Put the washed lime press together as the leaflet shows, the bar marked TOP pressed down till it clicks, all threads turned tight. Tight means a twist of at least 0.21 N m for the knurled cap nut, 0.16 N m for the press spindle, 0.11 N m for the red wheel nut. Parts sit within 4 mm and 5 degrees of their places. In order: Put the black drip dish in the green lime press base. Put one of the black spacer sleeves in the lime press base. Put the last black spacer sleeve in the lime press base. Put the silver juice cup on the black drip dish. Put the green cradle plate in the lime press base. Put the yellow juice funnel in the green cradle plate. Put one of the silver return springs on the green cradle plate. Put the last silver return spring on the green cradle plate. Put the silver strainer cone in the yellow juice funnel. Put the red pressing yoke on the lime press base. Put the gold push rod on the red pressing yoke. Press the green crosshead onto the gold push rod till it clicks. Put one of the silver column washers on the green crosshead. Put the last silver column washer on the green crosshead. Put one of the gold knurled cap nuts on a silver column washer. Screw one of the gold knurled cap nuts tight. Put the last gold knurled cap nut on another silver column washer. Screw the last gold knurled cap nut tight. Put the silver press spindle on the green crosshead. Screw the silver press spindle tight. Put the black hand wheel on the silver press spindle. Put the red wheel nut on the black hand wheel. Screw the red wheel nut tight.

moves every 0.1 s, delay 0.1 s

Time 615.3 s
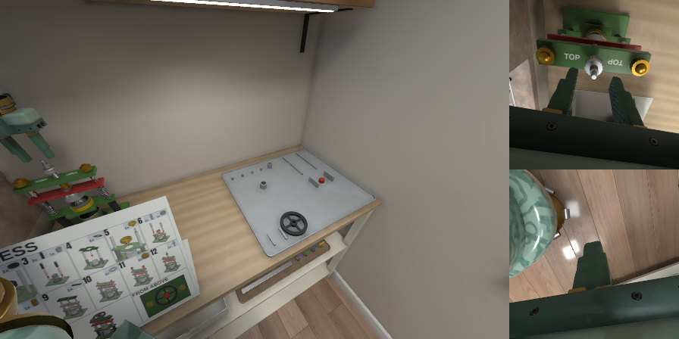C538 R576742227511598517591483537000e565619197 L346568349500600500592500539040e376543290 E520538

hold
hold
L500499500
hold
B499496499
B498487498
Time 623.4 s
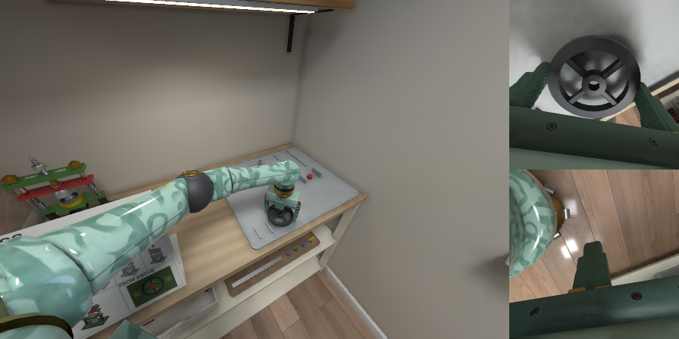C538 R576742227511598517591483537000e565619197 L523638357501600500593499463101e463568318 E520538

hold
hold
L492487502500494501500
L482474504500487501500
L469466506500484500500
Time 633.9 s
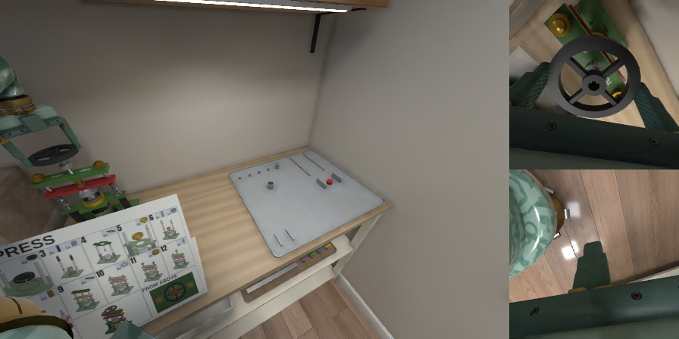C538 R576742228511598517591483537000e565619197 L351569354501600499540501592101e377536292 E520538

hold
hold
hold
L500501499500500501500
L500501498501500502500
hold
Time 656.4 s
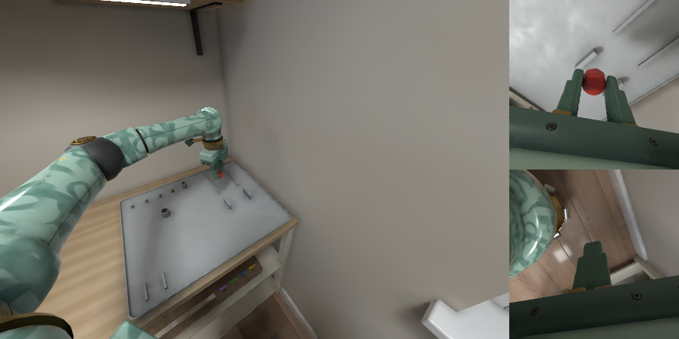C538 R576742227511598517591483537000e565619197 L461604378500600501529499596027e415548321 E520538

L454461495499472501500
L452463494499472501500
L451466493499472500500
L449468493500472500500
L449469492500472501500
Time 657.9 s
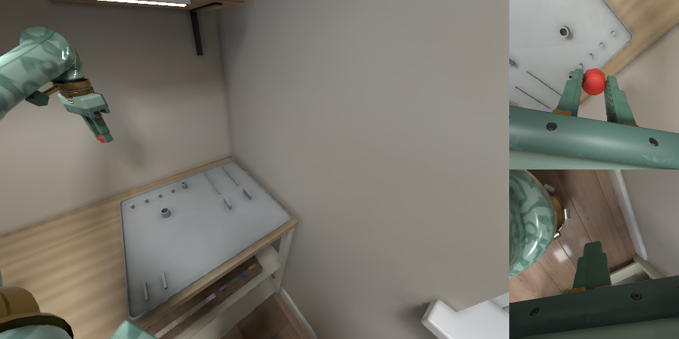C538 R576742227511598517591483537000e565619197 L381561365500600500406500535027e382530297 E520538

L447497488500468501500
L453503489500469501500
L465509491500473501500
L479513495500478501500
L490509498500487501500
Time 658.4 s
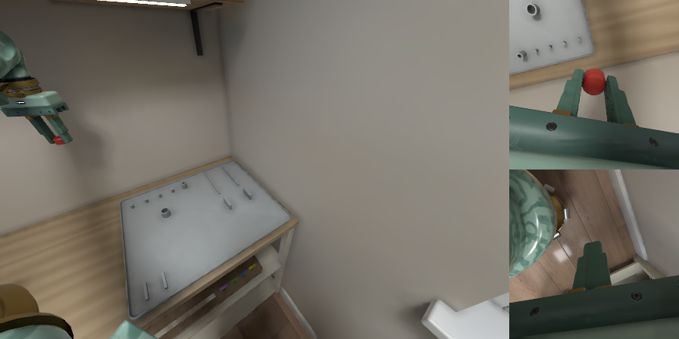C538 R576742228511598517591483537000e566619197 L357561359501600500402500483027e381529295 E520538

L497503499
hold
hold
hold
B499501500
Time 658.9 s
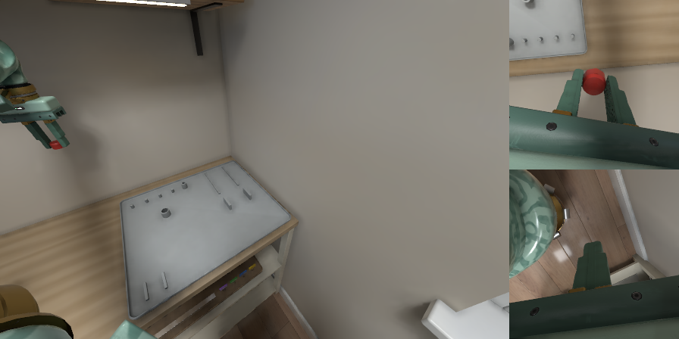C538 R576742227511598517591483537000e565619197 L354563358500600499404500471027e381530295 E520538

B496504501
B492508503
B489512504
B486515505
B483518505
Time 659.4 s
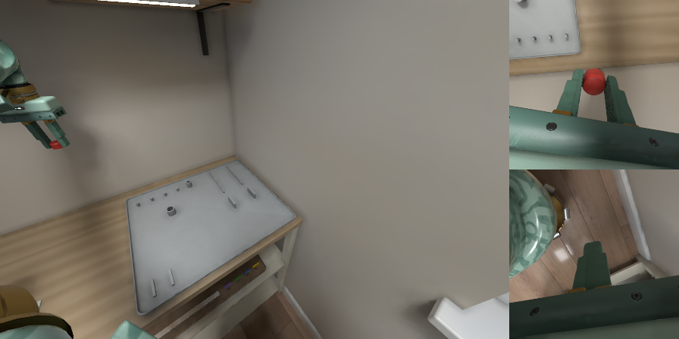C538 R576742228511598517591483537000e566619197 L354563358500600499404500472027e382530296 E520538

B480520506
B477523507
B474526508
B472528509
B471530510
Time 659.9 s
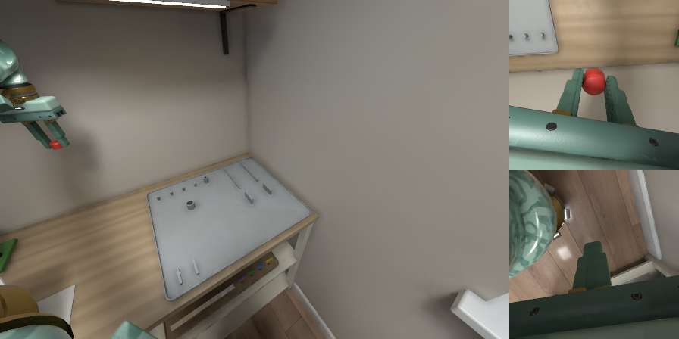C538 R576742227511598517591483537000e567619197 L354563358500600499404500472027e383530296 E520538

B470531510
B469532510
B468533510
B467534510
B467534510
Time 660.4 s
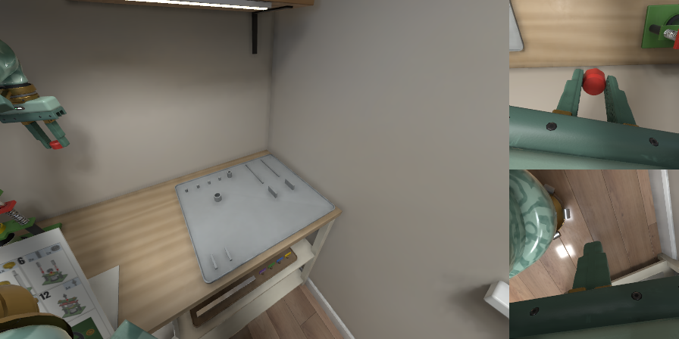C538 R576742227511598517591483537000e568619198 L354563358500600499404500472027e383530296 E520538

B467533511
B468533511
B469532510
B470530509
B472528509
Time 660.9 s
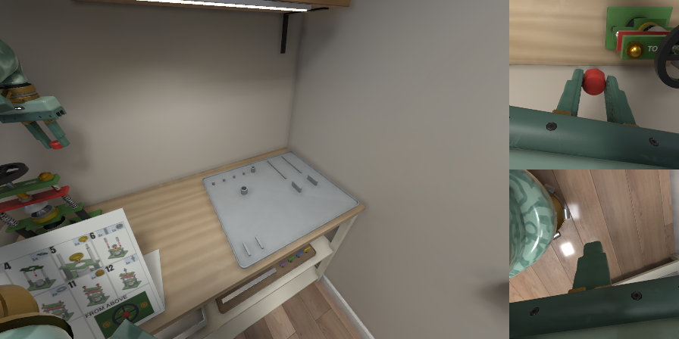C538 R576742227511598517591483537000e568619198 L354563358500600499404500472027e383530296 E520538

B474527508
B476525508
B478522507
B481519506
B484516505
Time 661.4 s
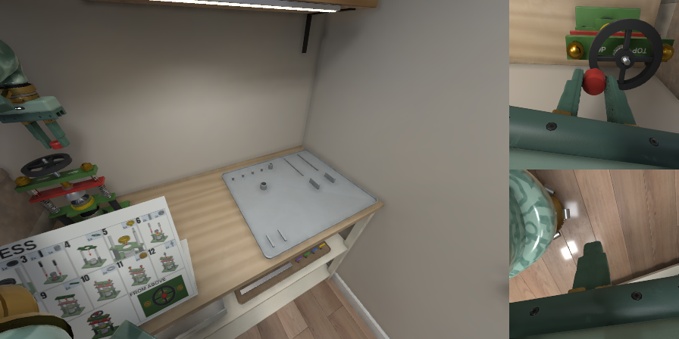C538 R577742227511598517591483537000e567619197 L354564358500600500404500472027e383530296 E520538

B488513504
B491509503
B494506502
hold
hold
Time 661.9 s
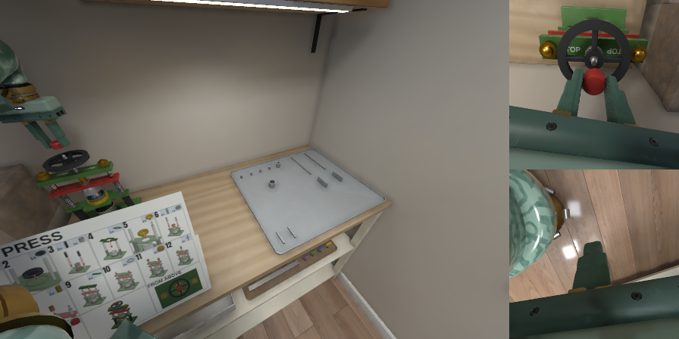C538 R576742228511598517591483537000e566619197 L354563358500600500404500472027e381530295 E520538

hold
hold
hold
L501503497
L502507494500500499500
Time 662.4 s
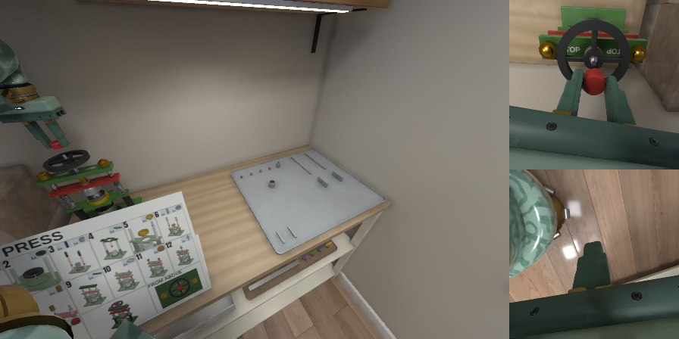C538 R576742228511598517591483537000e566619197 L354563358500600500404500472027e381530295 E520538

L502509493
L502508494
L502506497
L501505499
L500503499
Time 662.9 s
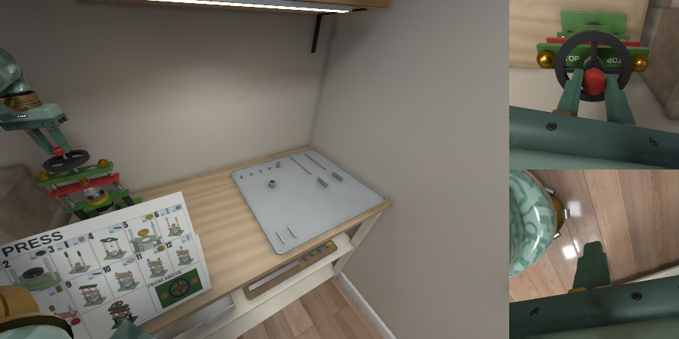C538 R576742228511598517591483537000e566619197 L355568356500600500404500472027e377533291 E520538

L500502499
L500502499
L500502500
L500501500
L500502500
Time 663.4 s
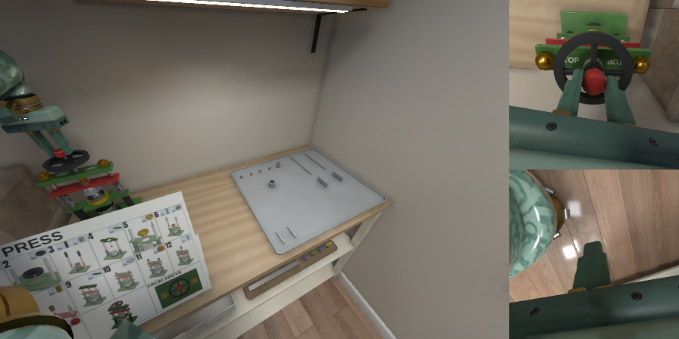C538 R576742228511598517591483537000e565619197 L355569356501600500404500472027e377534290 E520538

hold
L500502500
hold
hold
hold
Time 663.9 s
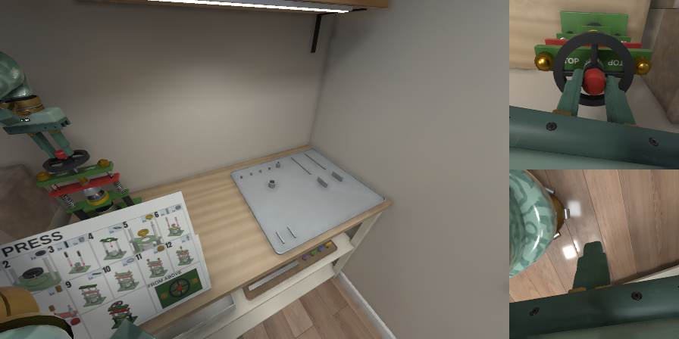C538 R576742227511598517591483537000e565619197 L355570356501600500404501472027e377534290 E520538

hold
hold
L499499499
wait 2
L499500499500512500500
L499501499500533500500
L499502500500548500500
L499502500500553500500
L499502499499554500500
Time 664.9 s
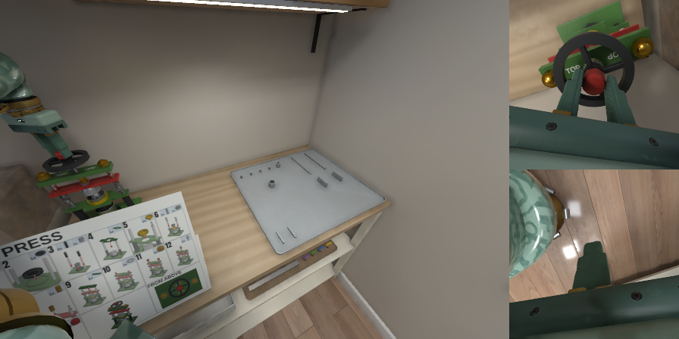C538 R576742227511598517591483537000e565619197 L355570356501600500402501521027e376535290 E520538

L499502499499554500500
L499501500500554500500
L499501500500555500500
L499501500500555500500
L499502500500554500500
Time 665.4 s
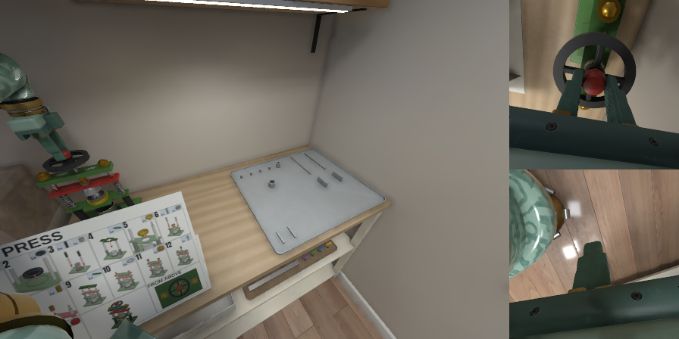C538 R576742228511598517591483537000e565619197 L355571356500600499463501593027e377536290 E520538

L499502499500554500500
L499502499499554500500
L499501499499554500500
L499501499499554500500
L499501499500554500500
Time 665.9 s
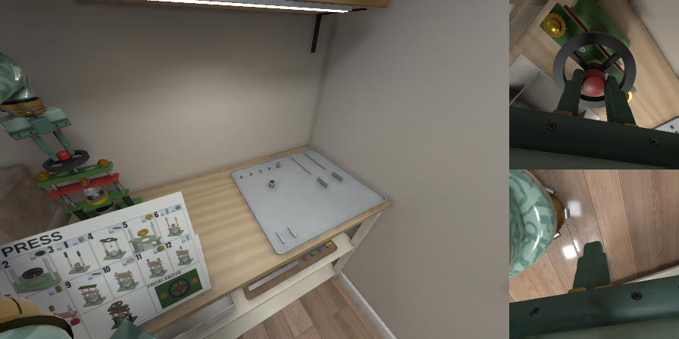C538 R576742227511598517591483537000e565619197 L355571356499600500557500582027e376537290 E520538

L499502499500554500500
L499501499499554500500
L499501499499554500500
L499501499499555500500
L499502499500555500500
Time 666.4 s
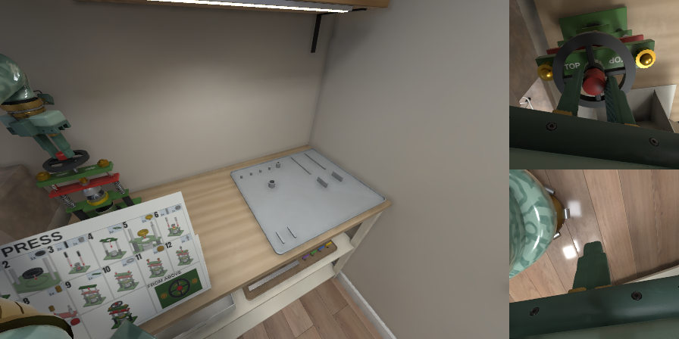C538 R576742227511598517591483537000e565619197 L355571356499600501600501499027e376538290 E520538

L499502499500542500500
L498502499499521500500
L498502499499506500500
hold
hold
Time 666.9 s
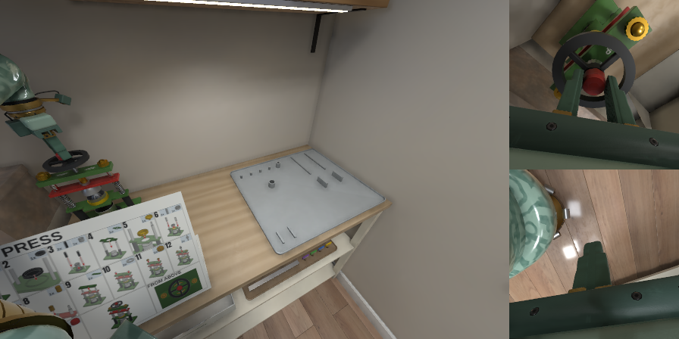C538 R576742227511598517591483537000e565619197 L355571356500600501588501452027e376538290 E520538

L499500499499476499509
L498500499499452499500
L498500499500440500500
L500499499500439500500
L501499500500438500500
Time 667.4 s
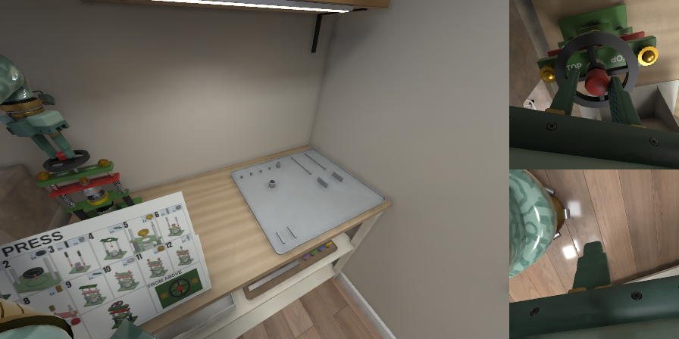C538 R576742228511598517591483537000e566619197 L355571356501600500599499515036e377538291 E520538

L501500500500438500500
L500500500500438501500
L500499499500438501500
L500499500500438501500
L500499500501438500500
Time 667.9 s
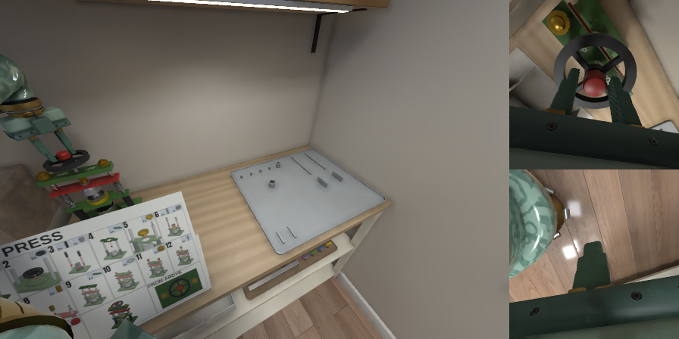C538 R576742227511598517591483537000e566619197 L355571356500600501530500596036e376538290 E520538

L500499500501438500500
L500500499500438500500
L500500499500437500500
L500500500500437501500
L500499499500438501500
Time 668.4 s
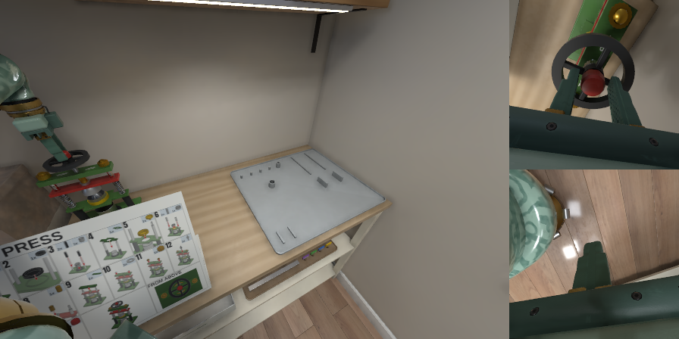C538 R576742227511598517591483537000e565619197 L355571356499600501426499568036e376537290 E520538

L500499499500439500500
L500499499500438500500e500496501
Re500500500 L500500500500438500500
L501500500501438500500
L501500500501438500500
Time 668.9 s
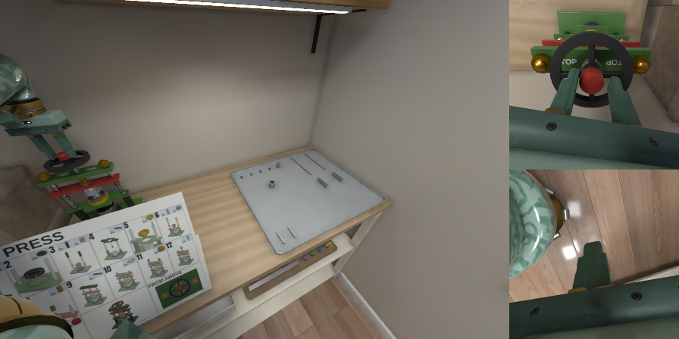C538 R576742228511598517591483537000e565618198 L354571356499600499407499463036e377536290 E520538

L500499500500438500500e501496499
Re500500500 L500500499500438500500
L500499500500438501500
L500499499500446501483
L501499500501487500500
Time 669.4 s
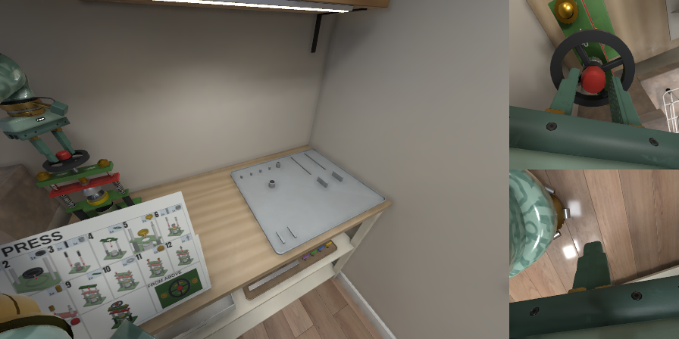C538 R576742227511598517591483537000e565619197 L354571356500600499492499400035e377536291 E520538

L500500499500533500500e500499498
L500500499500557499500
L500500499500563499500
L500500498499563500504
L500500498499563500500
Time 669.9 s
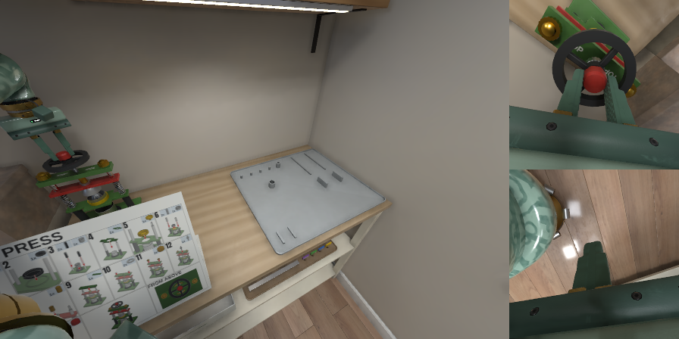C538 R576742227511598517591483537000e565619197 L355571356500600500432500426027e377536290 E520538

L499500498499563500500
L499500497499562500500
L499500497499562500500
L498500497499562500500
L498500497499563500500e499499499
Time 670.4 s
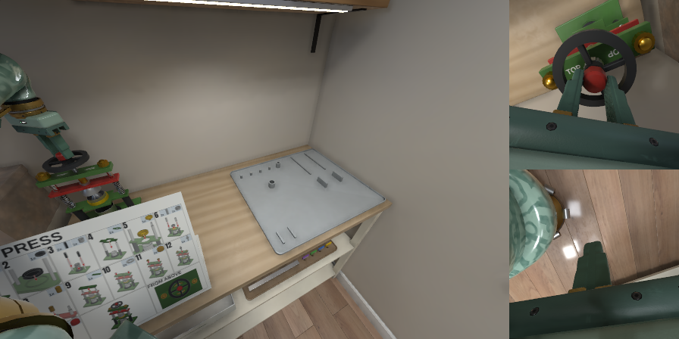C538 R576742227511598517591483537000e565619197 L355571356499600500404499528027e376537290 E520538

Re501501498 L497500497499563500500
L497500498499562500500
L496500498499562500500e499500500
Re500500500 L496500498499562500500e499498498
L496500498500563500500
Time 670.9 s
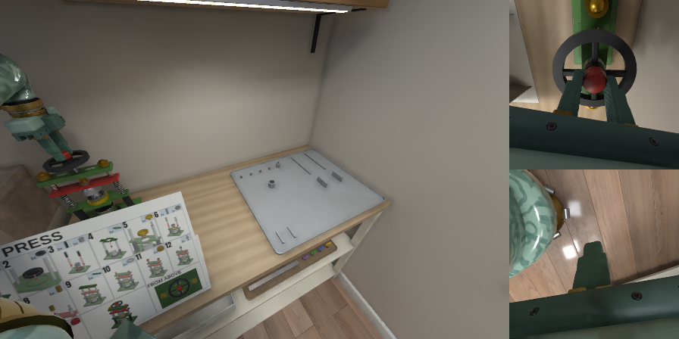C538 R576742228511598517591483537000e565619197 L355571356500600501483499599027e376538290 E520538

L496500499500563501500
L496500499500563501500
L496500500500562500500
L496500500500562500500
L497501500500563500500
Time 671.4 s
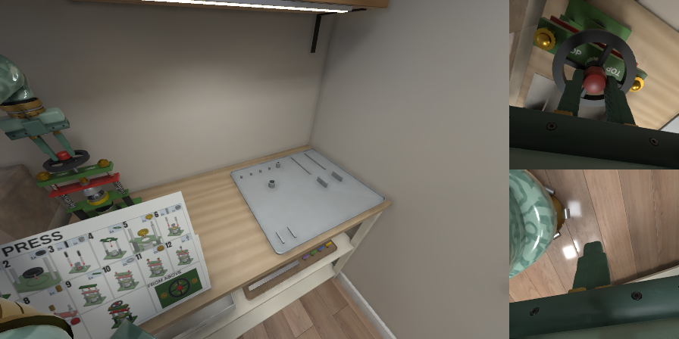C538 R576742228511598517591483537000e565619197 L355571356501600500581499558027e376538290 E520538

L497501500500563500500
L497501501500563500500
L498501501500558500500
L498501501500537500500
L499500501500515500500
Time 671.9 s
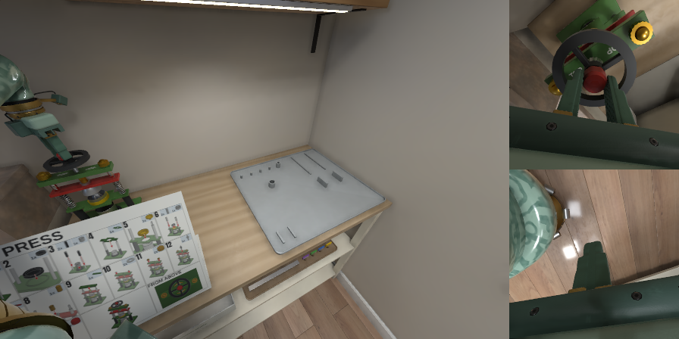C538 R576742228511598517591483537000e565619197 L355571356501600500591499458027e377539291 E520538

hold
hold
L500500500
hold
hold
hold
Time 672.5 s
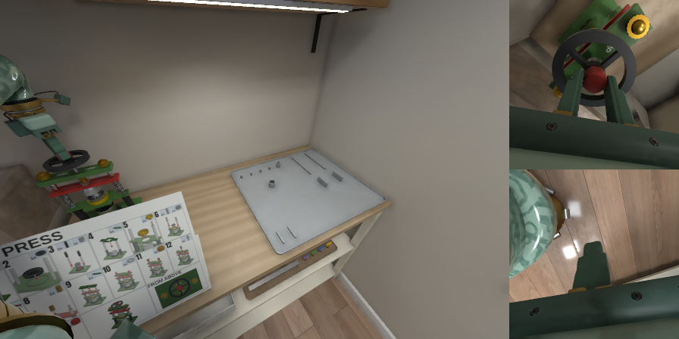C538 R576742228511598517591483537000e566619197 L355571355501600500588499453027e377539291 E520538

L500500501500476500510
L500500501500450500500
L499500502501438501500
L499500501501438501500
L500500499500438501500
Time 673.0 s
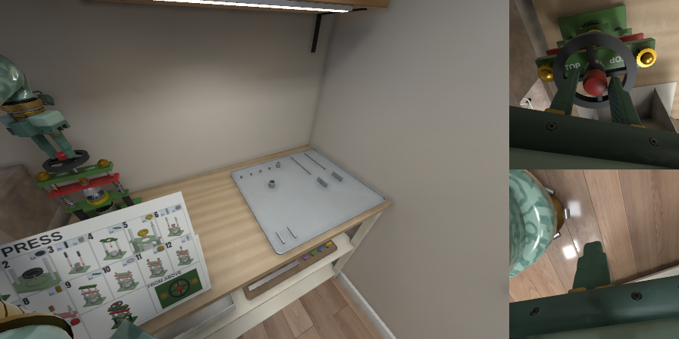C538 R576742227511598517591483537000e566619197 L355571356501600501598499518037e377539291 E520538

L500500499500438500500
L500499500500438500500
L500499500500438501500
L500499500500438501500
L500500499501438501500
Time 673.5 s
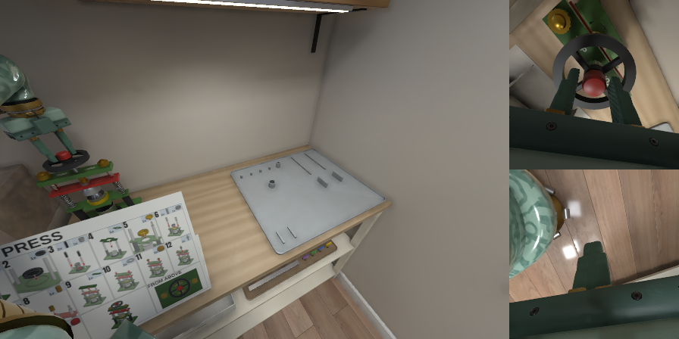C538 R576742227511598517591483537000e566619197 L355571356500600500526500596037e377538290 E520538

L500500499501438500500
L500499499500438500500
L500499500500438500500
L500500500500438500500
L500500500500438500500
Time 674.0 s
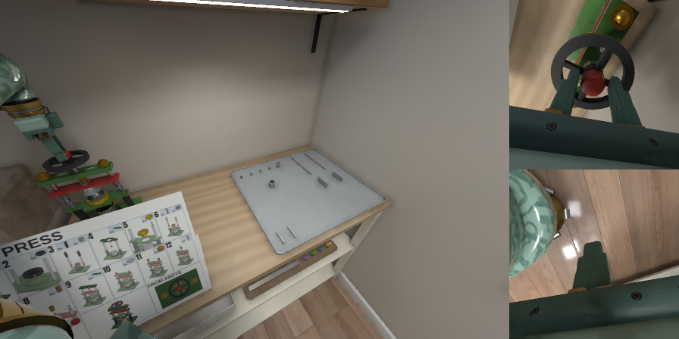C538 R576742227511598517591483537000e565619197 L355571356499600500424499565037e376538290 E520538

L500499499500438500500
L501499499500438501500
L501499500500438501500
L500500500501438500500
L500500500501438500500e499496500
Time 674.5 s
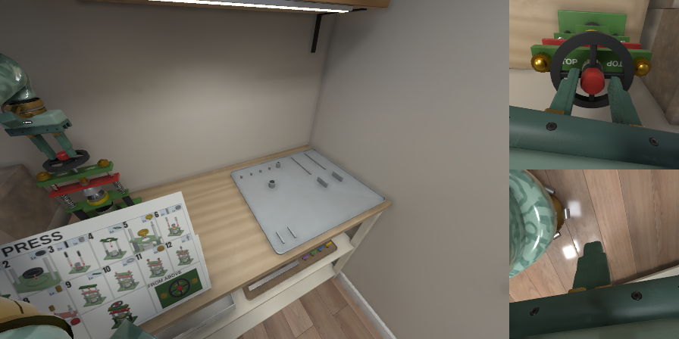C538 R576742227511598517591483537000e565619197 L355571356499600499408499460037e377537291 E520538

Re500500500 L500500499500438500500
L501499499500438500500
L501499500500438500500
L500499500501446501483
L500500500500487501500
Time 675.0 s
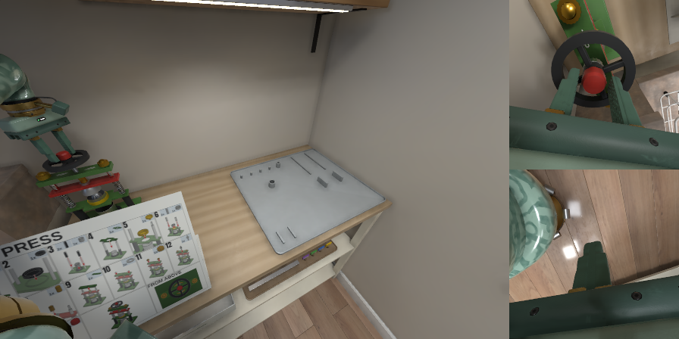C538 R576742227511598517591483537000e565619197 L355571356501600499495499400031e377537291 E520538

L499500499500533500500e500498498
Re500500500 L500500499500558499500
L500500499500563500500
L499500499499563500500
L499500499499562500500
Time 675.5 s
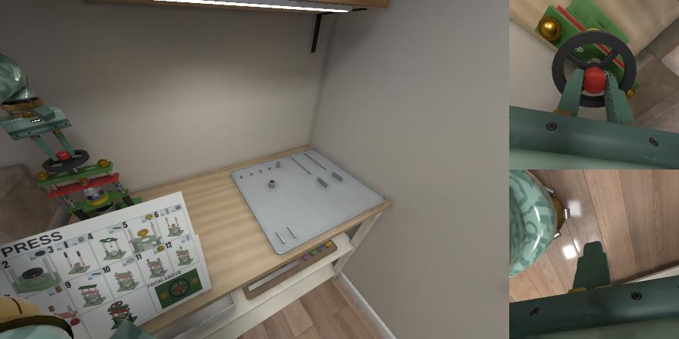C538 R576742227511598517591483537000e565619197 L355571356500600500434500425027e377537290 E520538

L499500499499562500500
L499500498499562500500
L499500498499562500500e499499499
Re500500500 L498500498499562500500
L498500498499562500500
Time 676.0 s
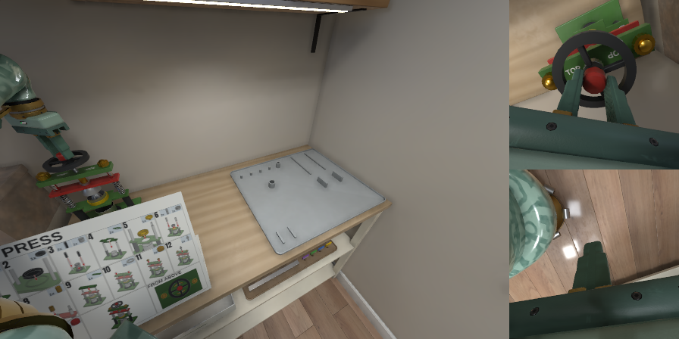C538 R576742228511598517591483537000e565619197 L355572356499600500404499527027e376538290 E520538

L498500498499562500500
L498500499499562500500
L498500499499562500500
L497500499500562500500e498499499
L497500499500562500500
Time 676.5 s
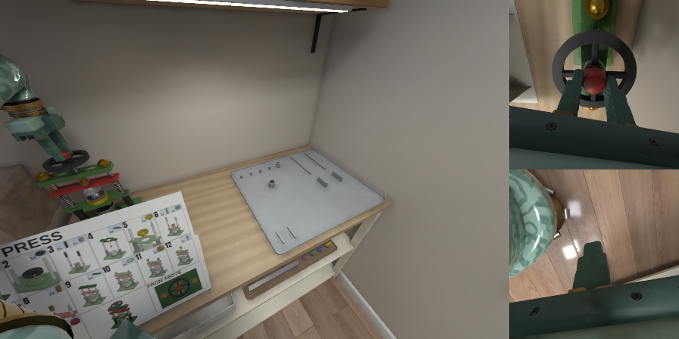C538 R576742227511598517591483537000e565619197 L355571356500600501483499598027e376539290 E520538

L497500499500562500500
L497500500500562500500
L497500500500562500500
L498500500500562500500
L498500500500562500500
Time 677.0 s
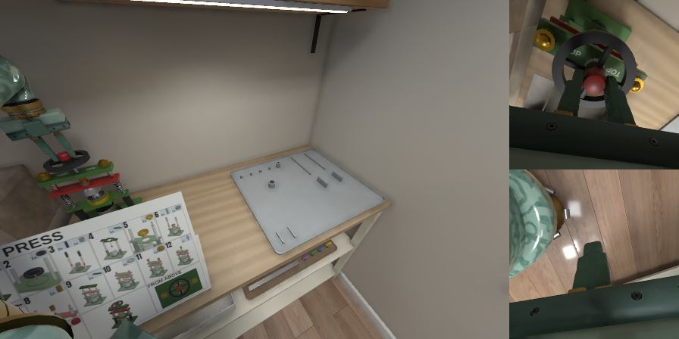C538 R576742228511598517591483537000e565619198 L355571356501600501581499558027e376539291 E520538

L498500500500562500500
L498500500500562500500e499499502
L498500500500558500500
L499500500500537500500
L499500500500515500500
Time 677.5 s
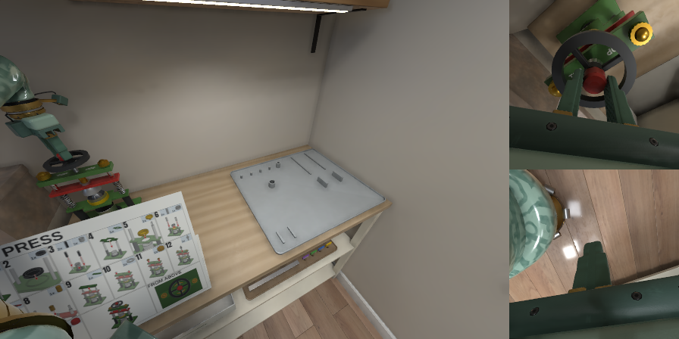C538 R576742228511598517591483537000e565619197 L355571356501600500590499457027e377539291 E520538

hold
hold
L499500500500474500510
L499500500500449500509
L499500501500438500500
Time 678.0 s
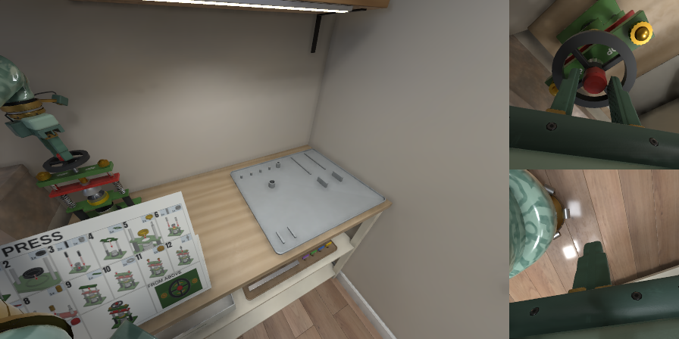C538 R576742228511598517591483537000e565619197 L355571356501600500596499473037e377539291 E520538

L500500500500438501500
L501499500500438501500
L500499500500438501500
L500500500501438500500
L500500500501438500500
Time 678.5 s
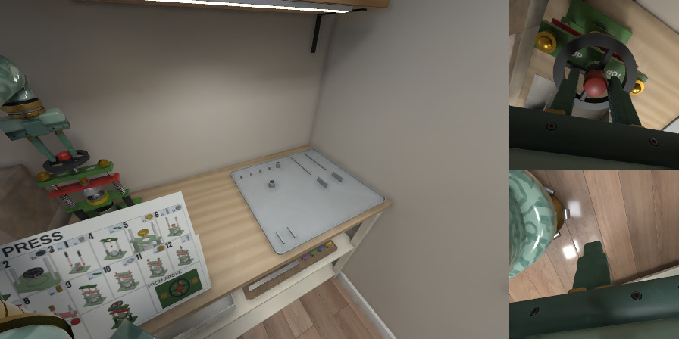C538 R576742228511598517591483537000e565619197 L355571356500600501566499575036e377539291 E520538

L500499499500437500500
L500499499500437500500
L500500500500438501500
L500500500500438501500
L500499499500438500500
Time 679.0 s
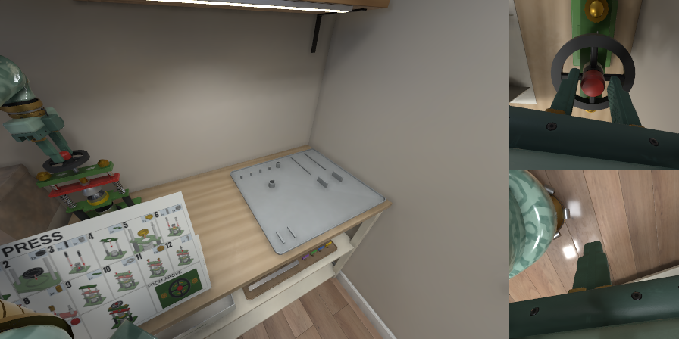C538 R576742227511598517591483537000e565619197 L355572356499600501460499592036e376538290 E520538

L500499499500438500500
L500499499500438500500
L501500500500438500500
L501500500501438500500e499496499
Re500500499 L500499500501438501500
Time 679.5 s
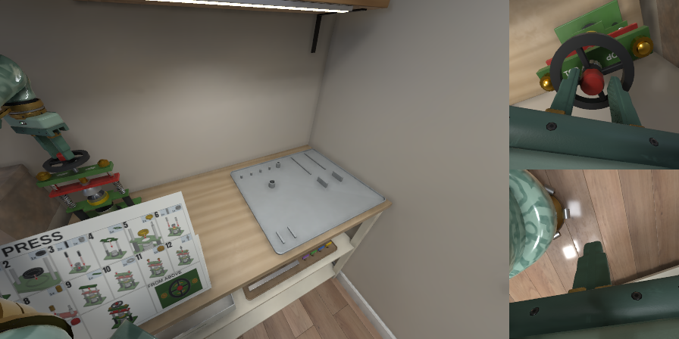C538 R576742227511598517591483537000e565619197 L355572356499600499400499504036e377538291 E520538

L500499499500438501500
L500500499500438500500
L500499500500439500500e500496500
Re500500500 L500500500501438500500
L501500500501438500500
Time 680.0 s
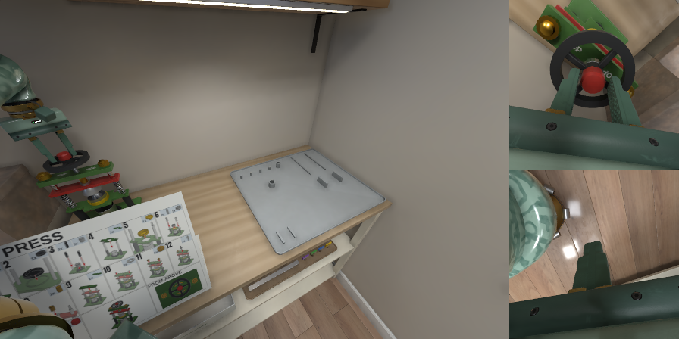C538 R577742228511598517591483537000e565619198 L355572356500600499453499412036e377537291 E520538

L501500499500442500500
L500498500500463500500
L500499500
L500500500500498500500
L500500499
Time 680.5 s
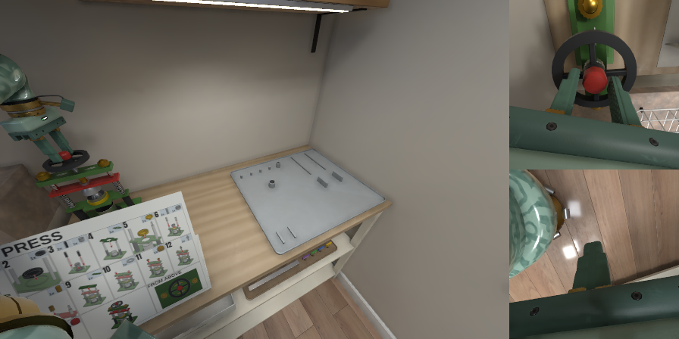C538 R576742227511598517591483537000e565619197 L355571356501600499518499402036e377537291 E520538

hold
L500499500500504500484
L500499500500522500500
L500500500500543500500
L500500499500554500500
L500500499500556500500
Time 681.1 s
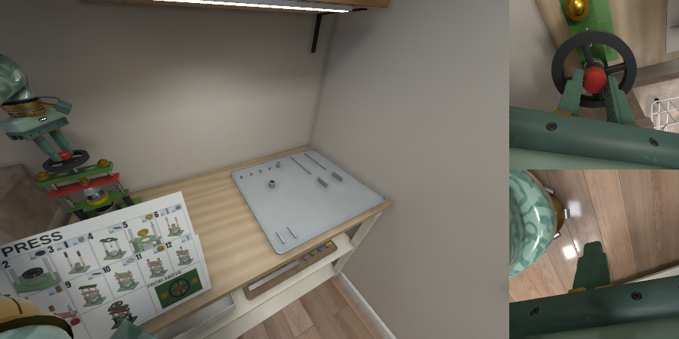C538 R576742227511598517591483537000e565619197 L355571356500600499488499401027e377537291 E520538

L500500499500556500504
L500500498500556499500
L500500498499556499500
L500500498499556500500
L499500498499556500500
